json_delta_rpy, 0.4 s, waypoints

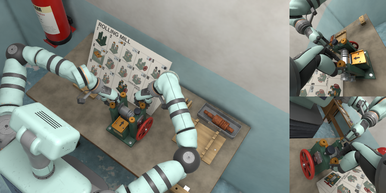R 503 -57 201, -1 0 -100, -48 88 1, 11, tips 13 22 104, 13 53 105, 5 37 53. L 433 46 203, 0 0 -100, -53 85 0, 10, tips 13 -24 104, 14 -56 105, 5 -38 53. Base. Camera 16 -444 1335, 40 31 -86, 60 -80 -1

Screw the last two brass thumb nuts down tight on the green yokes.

{"right": {"position": {"x": -0.3, "y": 0.8, "z": -10.3}, "rotation": {"roll": 0.0, "pitch": -0.4, "yaw": -5.0}, "grip": 0.00, "thumb": {"thumb_x": 0.9, "thumb_y": 15.9, "thumb_z": -4.7}, "index": {"index_x": 2.5, "index_y": -17.0, "index_z": -6.0}, "middle": {"middle_x": 0.0, "middle_y": -0.5, "middle_z": 0.7}}, "left": {"position": {"x": 0.5, "y": 0.4, "z": -11.2}, "rotation": {"roll": 0.0, "pitch": 0.1, "yaw": -5.0}, "grip": 0.00, "thumb": {"thumb_x": 0.6, "thumb_y": -14.7, "thumb_z": -3.7}, "index": {"index_x": 1.6, "index_y": 14.6, "index_z": -5.2}, "middle": {"middle_x": 0.0, "middle_y": 0.5, "middle_z": 0.7}}, "base": {"forward": 0.2, "left": -0.1, "turn_left": 0.0}}
